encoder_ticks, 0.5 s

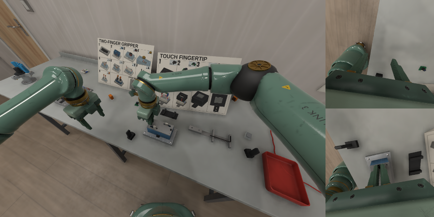R joints 101 0 -104 80 -113 91 -16, 476 57 74, 0 0 -100, 93 -38 -1, 7. L joints 62 55 -48 112 123 -134 -16, 463 300 102, 0 0 -100, 92 -38 0, 66. Torso joints 271. Base. Head 0 48. Camera 173 0 503, 67 0 -75, 0 -100 0
3203,2051,865,2961,762,3082,1871,7,2749,2673,1505,3324,3444,525,1865,66,271,0,0,2048,2047,2596

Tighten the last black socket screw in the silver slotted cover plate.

3148,2061,935,2960,656,3164,2616,0,2752,2672,1503,3324,3446,523,1867,66,270,0,0,2048,2048,2596
